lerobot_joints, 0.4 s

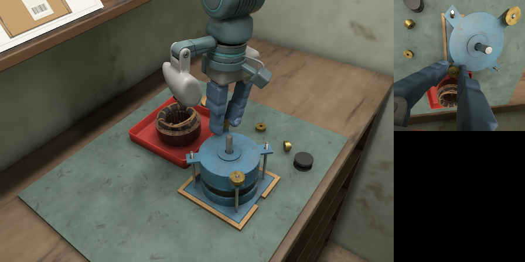R joints 33 36 97 10 46 -2, 533 -292 122, 8 10 -99, 61 78 13, 23. Torso joints 248. Camera 412 180 545, 25 -71 -66, -96 -28 -6
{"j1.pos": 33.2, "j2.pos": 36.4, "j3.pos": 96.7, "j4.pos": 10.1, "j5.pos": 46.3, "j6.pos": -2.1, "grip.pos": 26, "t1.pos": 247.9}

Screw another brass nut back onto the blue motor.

{"j1.pos": 32.3, "j2.pos": 34.4, "j3.pos": 100.4, "j4.pos": 6.5, "j5.pos": 37.8, "j6.pos": 54.1, "grip.pos": 0, "t1.pos": 247.9}
